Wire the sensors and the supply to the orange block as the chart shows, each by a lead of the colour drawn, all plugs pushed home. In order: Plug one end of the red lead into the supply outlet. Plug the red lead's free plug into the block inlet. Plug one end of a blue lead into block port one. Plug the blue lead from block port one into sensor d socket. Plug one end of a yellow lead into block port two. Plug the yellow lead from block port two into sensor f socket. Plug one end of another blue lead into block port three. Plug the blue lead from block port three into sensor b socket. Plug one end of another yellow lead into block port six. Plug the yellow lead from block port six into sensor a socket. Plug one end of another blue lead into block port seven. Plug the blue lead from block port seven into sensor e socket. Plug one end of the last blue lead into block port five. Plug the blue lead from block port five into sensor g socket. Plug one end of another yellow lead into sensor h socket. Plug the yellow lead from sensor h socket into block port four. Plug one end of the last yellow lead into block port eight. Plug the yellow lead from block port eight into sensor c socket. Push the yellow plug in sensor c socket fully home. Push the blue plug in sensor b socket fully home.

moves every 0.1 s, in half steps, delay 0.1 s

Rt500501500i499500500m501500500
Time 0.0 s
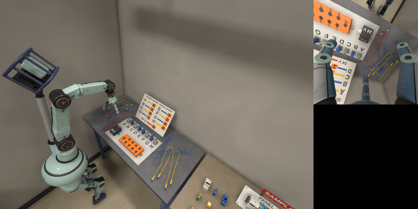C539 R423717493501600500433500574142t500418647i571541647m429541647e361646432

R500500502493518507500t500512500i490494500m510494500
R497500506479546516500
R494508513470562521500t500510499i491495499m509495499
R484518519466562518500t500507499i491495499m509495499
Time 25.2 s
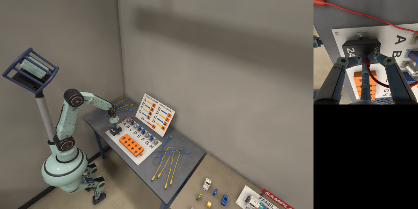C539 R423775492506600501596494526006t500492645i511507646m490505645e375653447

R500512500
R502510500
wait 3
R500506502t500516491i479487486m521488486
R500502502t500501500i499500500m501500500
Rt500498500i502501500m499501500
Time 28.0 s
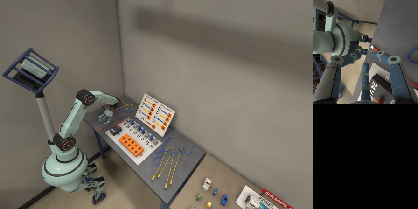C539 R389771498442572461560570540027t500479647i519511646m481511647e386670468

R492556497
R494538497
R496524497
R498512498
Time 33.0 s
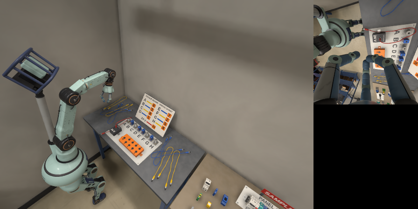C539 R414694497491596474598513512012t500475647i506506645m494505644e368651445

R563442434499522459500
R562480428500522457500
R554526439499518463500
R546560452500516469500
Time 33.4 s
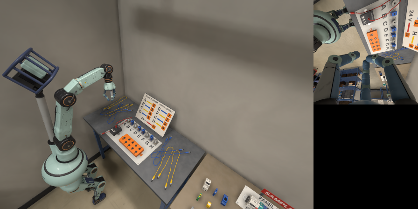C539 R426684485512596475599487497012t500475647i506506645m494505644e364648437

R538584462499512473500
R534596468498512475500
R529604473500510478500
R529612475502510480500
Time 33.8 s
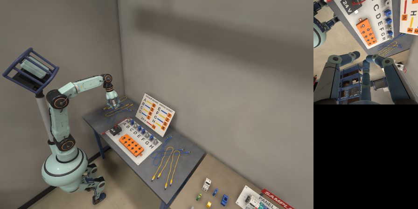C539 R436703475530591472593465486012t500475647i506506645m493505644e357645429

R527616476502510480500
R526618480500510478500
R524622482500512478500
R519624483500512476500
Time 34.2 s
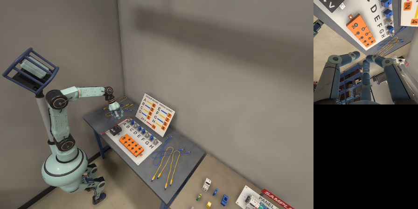C539 R443727470542586469584451478012t500475647i506506645m493505644e360646431

R515622486501512472500
R512618490502514470500
R507608493502516470500
R500598498502516470500
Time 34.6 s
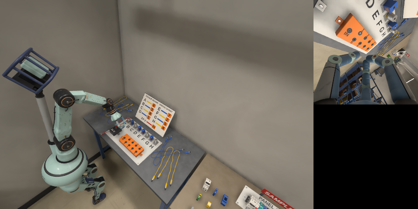C539 R447752467555576464569435469012t500475647i506506645m493505644e369650442

R498582500502508480500
R498566500
R498546498500500500500
R498530500
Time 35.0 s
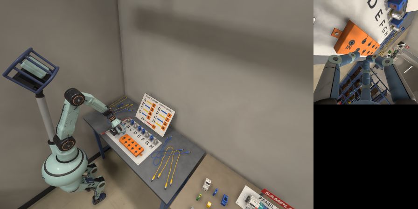C539 R447769467561569462559428465012t500475647i506506645m493505644e376656451

R500516500
hold
hold
hold
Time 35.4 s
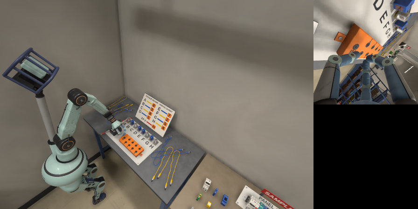C539 R447771467561569462560428465012t500475647i506506645m493505644e377657453

hold
hold
R500478500t500503500i513505502m488506503
R498456502
R493434503493500507500i511504502
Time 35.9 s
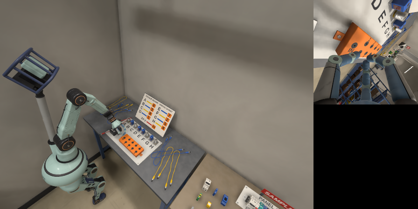C539 R447767467561569462560428465021t500477647i514509646m486509646e375654450

R487420506485498516500m495502501
R475418512476496530500
R462428517469492545500
R445446524471488556500
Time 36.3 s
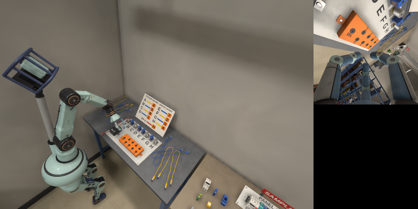C539 R441750469548574452575438479027t500478647i518511647m482511647e369651444

R429464530474486564500
R421480532479484569500
R417494531487482571500
R417502531497480573500
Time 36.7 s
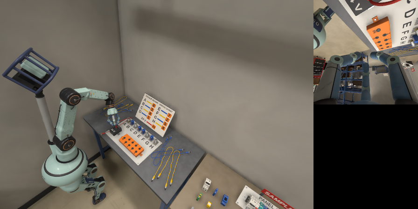C539 R423745475516581444598479498027t500478647i518511647m482511647e370652447

R417508529505478572500
R424522527513478572500
R432540524521476571500
R447564521529476564500
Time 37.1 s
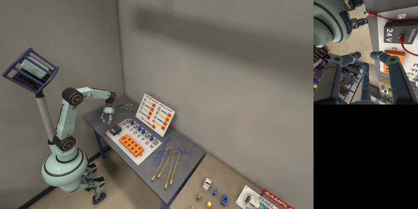C539 R407748481485585449596525514027t500478647i518511647m481511647e371653449

R459584515532478559500
R468594508533480551500
R479594504535482543500
R486582499524490527500
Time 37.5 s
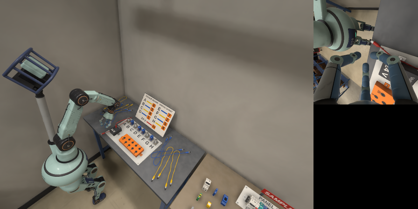C539 R397769484455582466571556542027t500478647i518511647m481511647e382660456

R490562498
R492542499502500500500
R496526497
R500514498
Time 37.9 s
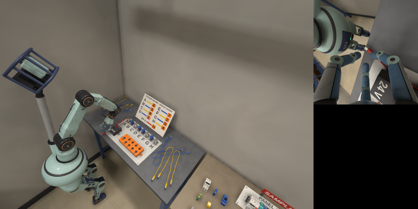C539 R396779484452582468568558545027t500478647i518511647m481511647e386664460

hold
hold
hold
hold
R489518494500506500500
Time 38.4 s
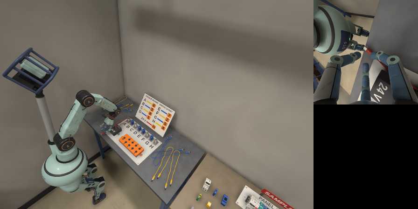C539 R396779484452582468569557545027t500478647i518511647m481511647e386664460

R477536490500512500500
R483536491500510500500
R492528497
R494524497
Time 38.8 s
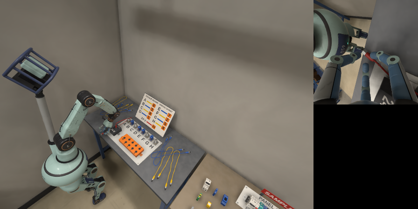C539 R393786482450582471571557540027t500478647i518511647m481511647e387666461

R496520497
R498516498
R498512500
hold
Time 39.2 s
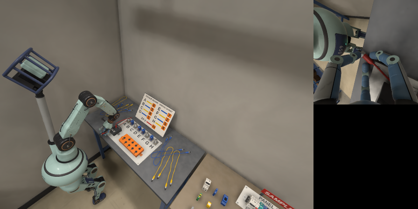C539 R392790482450582471571557541024t500478647i517508646m482508646e389668462

Ri501504501m499503501
Ri502505502m499504502
Rm499505502
Rt500495500i490496501m510497501
Ri485494495m516495495
Rm514496495
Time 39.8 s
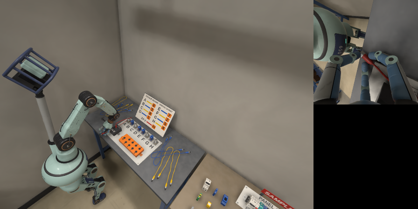C539 R392790482450582471571557541019t500475647i513505646m487505646e389668463

Ri491500496m510501496
Rm509502497
hold
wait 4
R500490500
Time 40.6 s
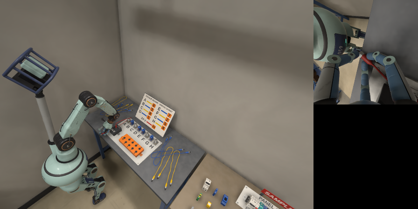C539 R392790482450582471571557540019t500473647i513504646m488504645e389668463

R500478500
R500458500
R500442500504502501500
R503430505521510508500
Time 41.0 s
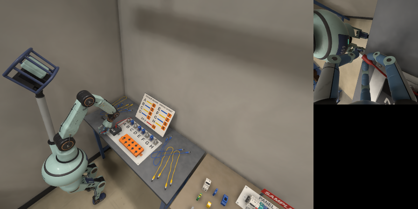C539 R392784482450582472571557541020t500473647i513505646m487506646e387665460

R508420512536520515500
R517414530544526516500
R523412551546526517500
R528410568544524516500
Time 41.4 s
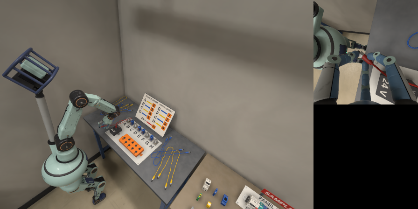C539 R395763489439579507573552545020t500473647i513505646m487506646e381655446

R533410573540522516500
R537408576536520515500
R537408574534518514500
R539406572532518512500
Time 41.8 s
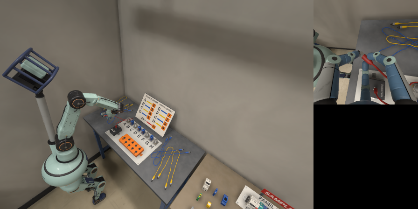C539 R401745504435568534574547547020t500473647i513505646m487506646e380654443

R542404569532518512500
R544402561532518512500
R546400557532518512500
R547398553530516512500
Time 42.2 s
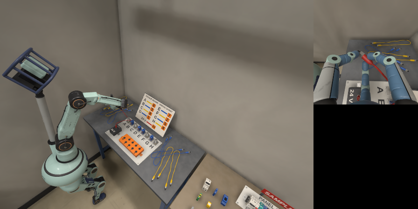C539 R411720520436550559577542548020t500473647i513505646m487506646e382655443

R548396550532516512500
R549394544534518512500
R548394535534520514500
R548392525536522515500
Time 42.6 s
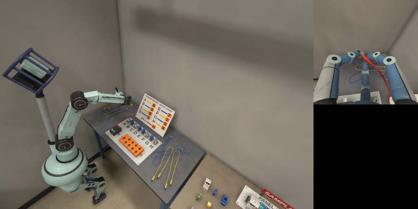C539 R420699529440532574579537548020t500473647i513505646m487506646e384656443

R544394512540522516500
R538398493544524516500
R529408475546526517500
R521424463542524516500
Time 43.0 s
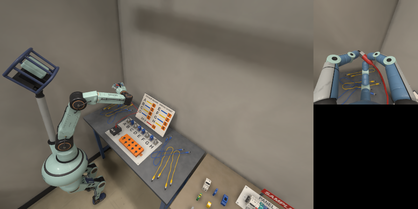C539 R430673529454497589584532544020t500473647i512505646m487506646e382654439

R513446464534520512500
R506472479521512508500
hold
hold
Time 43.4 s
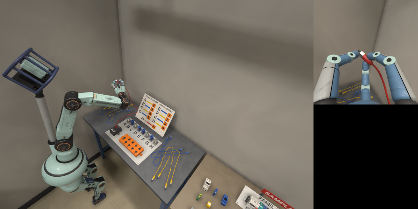C539 R432664524464480591586530541020t500473647i512505646m487506646e378652436

hold
R500500500
hold
hold
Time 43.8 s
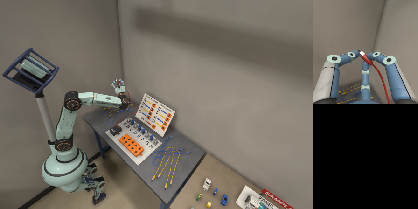C539 R432664525464479591586530541020t500473647i512505646m487506646e378652436

hold
hold
hold
hold
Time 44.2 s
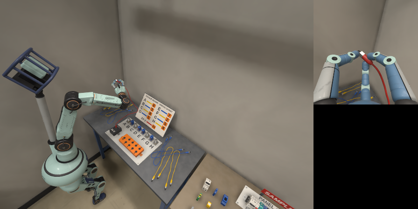C539 R432665525464479591586530541020t500473647i512505646m487506646e378652436

hold
hold
hold
hold
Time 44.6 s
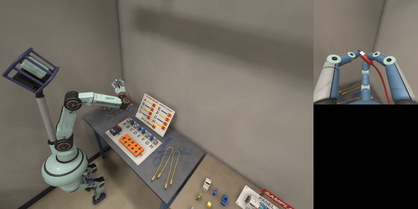C539 R432665525464479591586530541020t500473647i512505646m487506646e378652436

hold
hold
hold
hold
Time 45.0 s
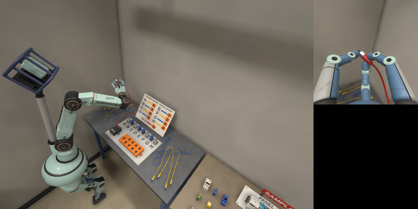C539 R432665525464480591586530541020t500473647i512505646m487506646e378652436

hold
hold
hold
R500506500498510479500
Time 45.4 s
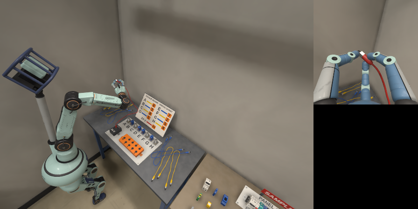C539 R432665525464480591586530541020t500473647i512505646m487506646e378652436

R498512500495520460500
R497522495494520456500
R496534491492518456500
R495540471490516453500
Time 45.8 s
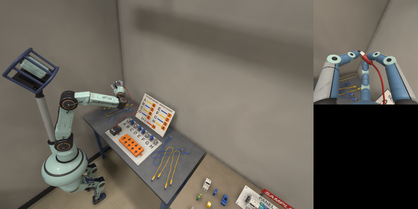C539 R432669524471491595595507529020t500473647i512505646m487506646e373650434

R490538443487514451500
R488522412486512453500
R486506392487508459500
R485494385490502466500
